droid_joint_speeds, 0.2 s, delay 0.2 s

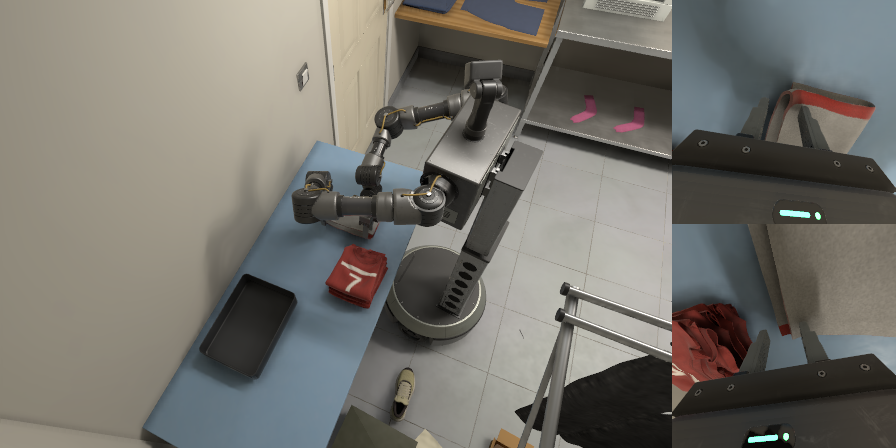R joints 72 -22 -107 81 -60 -12 2, 310 211 51, -9 28 -96, 13 -95 -29, 42. L joints 87 31 -121 99 -55 -9 -14, 501 244 44, 4 -2 -100, 17 -99 3, 42. Torso joints 827. Base. Camera -134 973 1573, 33 -41 -85, -84 -54 -6

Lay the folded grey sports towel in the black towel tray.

[0.16, -0.01, 0.12, 0.17, -0.21, 0.03, 0.21, 0.58, 0.14, 0.04, 0.08, 0.13, -0.18, 0.10, 0.28, 0.58, 0.000, 0.000, 0.000, 0.00]
